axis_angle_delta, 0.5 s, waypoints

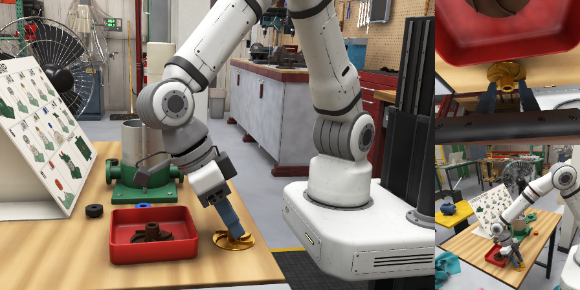R 387 270 31, -50 0 -87, 0 -100 0, 36. Camera 516 869 319, -16 -96 -25, -99 15 3

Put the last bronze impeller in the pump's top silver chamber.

position: 0.0 0.0 -0.2; rotation: 0.13 0.97 -0.22 0.1; gripper: 0.0
